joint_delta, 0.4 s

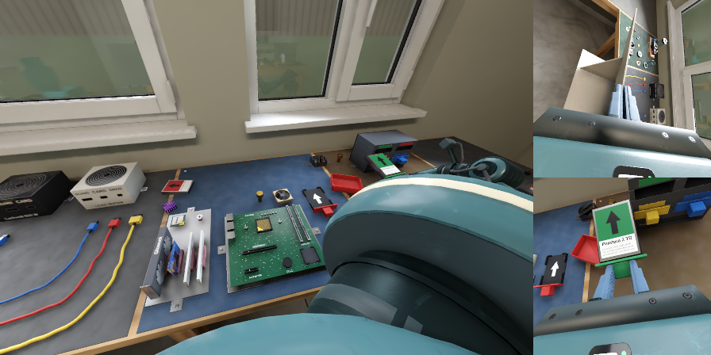R joints -41 26 90 106 -103 79 -31, 142 -683 100, 70 -30 -65, -40 -92 -1, 27. L joints 71 131 -27 110 -70 81 56, 245 545 437, 71 27 -65, 66 -56 50, 2. Torso joints 323. Base. Head -42 38. Camera 94 -58 463, 59 -52 -62, -67 -75 0

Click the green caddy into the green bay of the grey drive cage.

R515542520373479463450474 L503500498500501499501498 B500500500
